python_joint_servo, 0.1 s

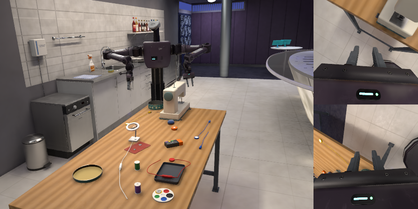R joints 74 81 -87 133 -68 -34 45, 413 -305 985, 44 -10 -89, -90 -3 -44, 30. L joints 105 79 -121 134 -64 -33 -41, 414 300 986, 44 10 -89, 3 -99 -10, 34. Torso joints 804. Base. Camera 2808 -116 1531, -96 3 -29, 4 100 -3
right.servo_j([1.285, 1.421, -1.521, 2.328, -1.183, -0.600, 0.791])
right.gripper.move(0.030)
left.servo_j([1.840, 1.372, -2.113, 2.336, -1.113, -0.578, -0.718])
left.gripper.move(0.034)
torso.move(0.804)
base.move(0.000, 0.000, 0.000)

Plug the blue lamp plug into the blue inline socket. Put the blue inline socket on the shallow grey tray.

right.servo_j([1.286, 1.419, -1.521, 2.327, -1.185, -0.600, 0.793])
left.servo_j([1.840, 1.373, -2.113, 2.335, -1.112, -0.576, -0.720])
base.move(0.002, 0.048, -0.044)
